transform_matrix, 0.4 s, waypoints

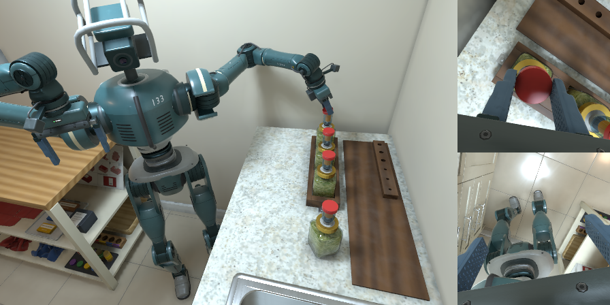R 321 -147 396, 0 0 -100, 0 -100 0, 110. L 140 679 212, 8 43 -90, 98 -20 0, 39. Base. Camera 937 92 761, -77 16 -61, 29 95 -11
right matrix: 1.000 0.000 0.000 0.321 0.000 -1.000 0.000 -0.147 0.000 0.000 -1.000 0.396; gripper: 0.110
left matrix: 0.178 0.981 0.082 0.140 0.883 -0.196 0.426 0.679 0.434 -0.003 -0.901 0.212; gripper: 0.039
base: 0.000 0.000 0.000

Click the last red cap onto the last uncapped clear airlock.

left matrix: 0.177 0.981 0.083 0.141 0.883 -0.196 0.426 0.684 0.434 -0.003 -0.901 0.211; gripper: 0.028
